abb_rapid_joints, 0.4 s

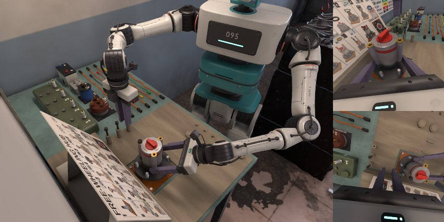R joints 82 38 -72 81 82 -101 48, 540 -235 1000, 0 1 -100, 12 99 1, 23. L joints 48 22 -63 76 93 -40 130, 559 -75 890, 23 -83 -50, -96 -27 0, 95. Torso joints 409. Base. Camera 964 210 1602, -62 -38 -68, -53 85 1
T_ROB_R: MoveAbsJ [81.9,37.9,-72.5,81.0,81.6,-100.9,48.2], vmax, fine, tool0;
T_ROB_R: g_MoveTo 23.1;
T_ROB_L: MoveAbsJ [48.3,22.0,-62.8,75.6,92.7,-39.5,129.9], vmax, fine, tool0;
T_ROB_L: g_MoveTo 95.1;
Set_torso [408.5];
Set_base [0.0,0.0,0.0];

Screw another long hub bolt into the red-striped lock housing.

T_ROB_R: MoveAbsJ [78.9,49.4,-74.4,87.2,82.4,-97.0,-2.9], vmax, fine, tool0;
T_ROB_L: MoveAbsJ [48.3,22.0,-62.9,75.8,92.5,-39.3,130.2], vmax, fine, tool0;
T_ROB_L: g_MoveTo 85.7;
